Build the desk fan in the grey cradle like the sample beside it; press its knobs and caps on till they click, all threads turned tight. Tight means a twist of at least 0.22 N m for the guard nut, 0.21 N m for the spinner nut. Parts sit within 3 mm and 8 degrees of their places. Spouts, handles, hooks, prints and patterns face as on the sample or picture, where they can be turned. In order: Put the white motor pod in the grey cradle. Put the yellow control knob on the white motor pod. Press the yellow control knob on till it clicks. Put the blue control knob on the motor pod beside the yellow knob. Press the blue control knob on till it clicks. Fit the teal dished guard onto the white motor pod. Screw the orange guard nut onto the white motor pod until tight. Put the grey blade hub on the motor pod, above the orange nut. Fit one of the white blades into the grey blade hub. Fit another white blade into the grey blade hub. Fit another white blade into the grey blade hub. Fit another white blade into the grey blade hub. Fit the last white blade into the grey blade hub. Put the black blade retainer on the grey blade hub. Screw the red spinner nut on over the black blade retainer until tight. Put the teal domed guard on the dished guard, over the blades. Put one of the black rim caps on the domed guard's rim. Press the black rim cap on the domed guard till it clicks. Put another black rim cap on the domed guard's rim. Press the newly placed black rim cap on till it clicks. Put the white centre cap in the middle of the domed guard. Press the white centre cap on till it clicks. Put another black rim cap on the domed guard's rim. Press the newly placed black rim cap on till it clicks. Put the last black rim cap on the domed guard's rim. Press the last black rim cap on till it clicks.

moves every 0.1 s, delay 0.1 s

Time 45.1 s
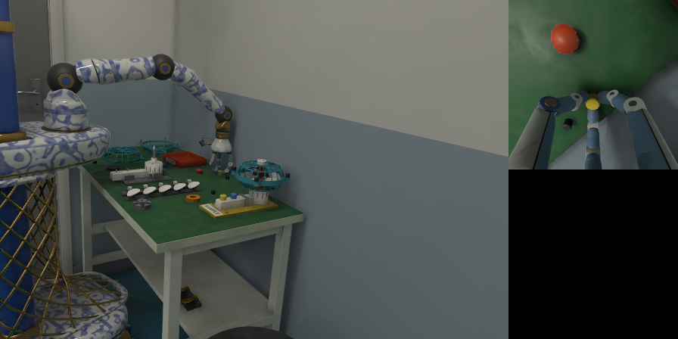C515 R472620675500600500570500571017t500483646i513508647m485509646e414513639

hold
R500490500
R500478500
R500469500
R499466500500500500500
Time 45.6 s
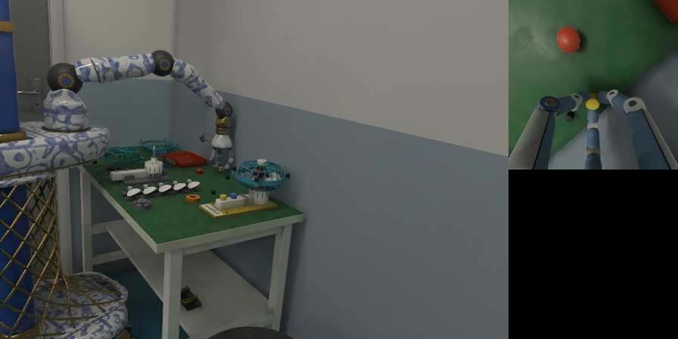C515 R472614675500600500570500571017t500483646i513508647m485509646e413510638

R499469500
R500475500
R500486500
hold
R500500500
